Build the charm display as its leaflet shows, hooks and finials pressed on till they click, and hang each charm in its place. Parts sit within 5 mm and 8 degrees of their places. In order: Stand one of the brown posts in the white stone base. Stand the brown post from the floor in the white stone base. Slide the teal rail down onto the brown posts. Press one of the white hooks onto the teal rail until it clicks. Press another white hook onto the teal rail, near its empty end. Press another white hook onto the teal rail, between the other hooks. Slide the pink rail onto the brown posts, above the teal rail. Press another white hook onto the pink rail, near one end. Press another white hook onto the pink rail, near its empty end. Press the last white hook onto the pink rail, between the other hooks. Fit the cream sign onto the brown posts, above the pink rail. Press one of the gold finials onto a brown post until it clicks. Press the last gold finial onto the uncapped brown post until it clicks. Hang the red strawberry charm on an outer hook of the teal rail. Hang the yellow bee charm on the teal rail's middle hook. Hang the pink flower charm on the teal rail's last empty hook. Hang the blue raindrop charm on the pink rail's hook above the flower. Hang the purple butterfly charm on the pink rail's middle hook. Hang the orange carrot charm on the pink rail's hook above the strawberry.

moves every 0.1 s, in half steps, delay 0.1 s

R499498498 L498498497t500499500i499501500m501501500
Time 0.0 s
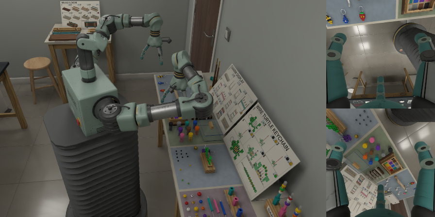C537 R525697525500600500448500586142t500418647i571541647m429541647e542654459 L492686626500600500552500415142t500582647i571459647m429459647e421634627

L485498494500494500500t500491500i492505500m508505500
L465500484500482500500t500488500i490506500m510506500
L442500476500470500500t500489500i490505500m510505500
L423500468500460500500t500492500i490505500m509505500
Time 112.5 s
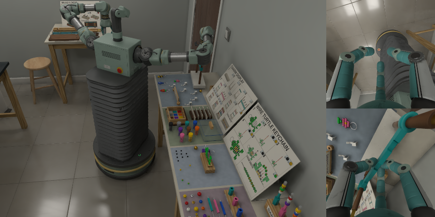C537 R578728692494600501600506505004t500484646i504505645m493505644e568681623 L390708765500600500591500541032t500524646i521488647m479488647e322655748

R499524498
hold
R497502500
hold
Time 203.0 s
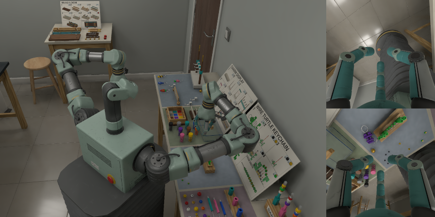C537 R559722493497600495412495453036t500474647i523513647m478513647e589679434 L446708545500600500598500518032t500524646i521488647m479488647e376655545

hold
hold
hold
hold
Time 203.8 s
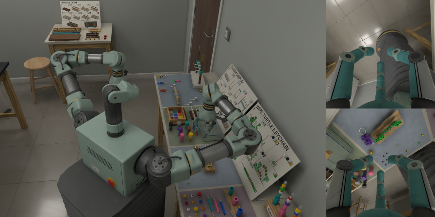C537 R559721492497600495412495453036t500474647i523513647m478513647e589679433 L445708544500600500598500518032t500524646i521488647m479488647e375655544

R513502470500500497500
R529506438502500496500
R543506400504502492500
R550504380506502491500
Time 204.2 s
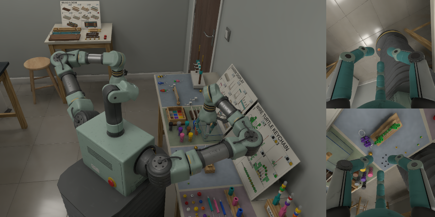C537 R562722487498600495412496453036t500474647i523513647m478513647e591679425 L445708544500600499598500518032t500524646i521488647m479488647e375655544

R550500370506502491500
R546498368506502491500
R542494369504502492500
R539490368503502490500
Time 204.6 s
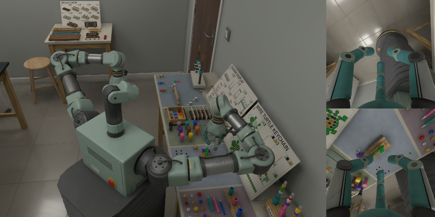C537 R569723469503600499411502454036t500474647i523513647m478513647e594680407 L445708544500600500598500518032t500524646i521488647m479488647e375655544

R538488367503502490500
R536486365503502490500
R536484365506502491500
R535484366506502491500
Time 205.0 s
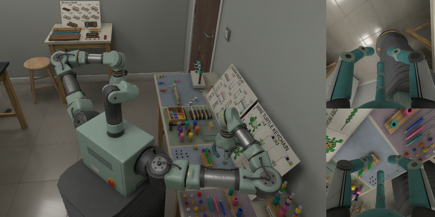C537 R577721447509600501411508455036t500474647i523513647m478513647e591681381 L446708544500600500598500518032t500524646i521488647m479488647e375655544

R535486366504502489500
R538488367503502490500
R539488368503502490500
R542490369503502490500
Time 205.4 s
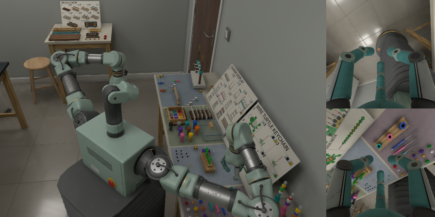C537 R584719424514599505411515456036t500474647i523513647m478513647e581686356 L446708544500600500598500518032t500524646i521488647m479488647e375655544

R544494369504502489500
R548498371504502489500e406530405
R551502372504502489500e400520410
R555504374503502490500
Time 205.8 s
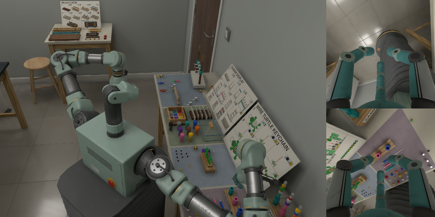C537 R592718403519598508412521458036t500474647i523513647m478513647e567694338 L446708544500600500598500518032t500524646i521488647m479488647e376655544

R559510376504502489500
R562514379504502489500
R567520382504502489500e439526466
R568526384504504489500
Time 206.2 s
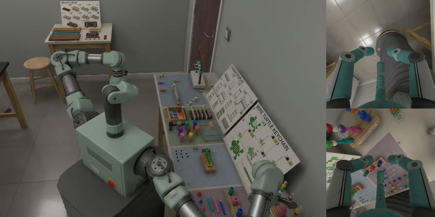C537 R604720380525596511413527460036t500474647i523513647m478513647e549697324 L446708544500600500598500518032t500524646i521488647m479488647e376655544

R573530388504504489500
R574534392504504489500
R578540397504502489500e492526499
R581544402504502489500
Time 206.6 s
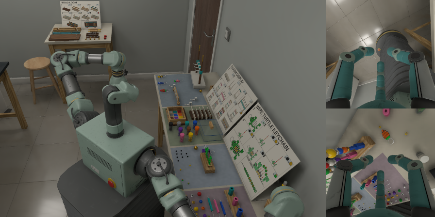C537 R617726361530594513414533462036t500474647i523513647m478513647e544701322 L446708544500600500598500518032t500524646i521488647m479488647e376655544

R585548406
R587552410
R588556414500500497500e548508527
R587560420
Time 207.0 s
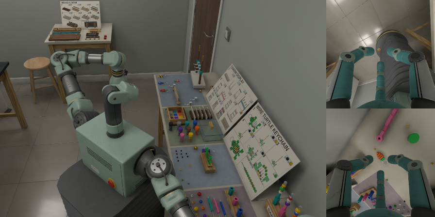C537 R632735345533593515414537463036t500474647i523513647m478513647e548703324 L446708544500600500598500518032t500524646i521488647m479488647e376655544

R588564427
R585568434
R572564449
R554554462
